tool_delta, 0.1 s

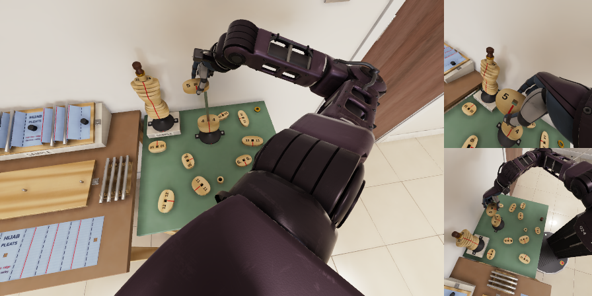R -76 365 420, -40 91 -15, -34 0 94, 31, tips 13 9 105, 12 68 105, 5 37 53, -8 34 48, -18 34 44. Base. Head -49 61. Camera 680, 0 87 49, 100 0 0

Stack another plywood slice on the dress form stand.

R470520497498500505485t501516498i502484498m500500500r500500500l500500500 B500500500 E501500
